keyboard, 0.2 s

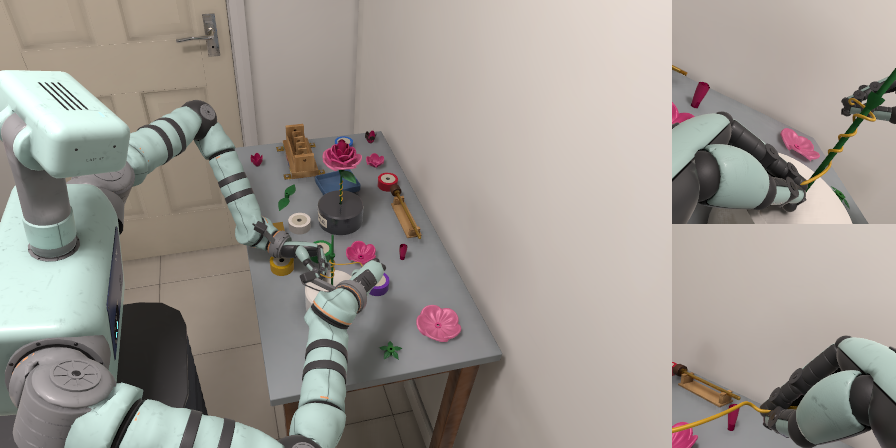R 74 809 767, 2 66 75, 81 -45 37, 0, tips 12 38 103, 18 41 105, 3 39 105. L -25 877 812, 39 19 -90, -92 0 -40, 0, tips 12 -39 105, 18 -43 106, 4 -37 105. Base. Camera 1754, 1 67 75, 100 -1 0

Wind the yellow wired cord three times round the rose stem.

R> w3 e1 j1
